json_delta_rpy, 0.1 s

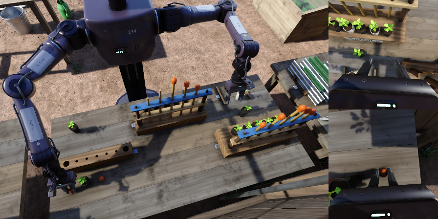R 628 -433 759, 38 0 -93, 0 -100 0, 22. L 430 488 932, 34 0 -94, 0 -100 0, 64. Base. Camera 829 -13 1780, -46 13 -88, 26 97 1

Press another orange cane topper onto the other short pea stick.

{"right": {"position": {"x": -0.4, "y": 0.6, "z": 10.5}, "grip": 0.00}}
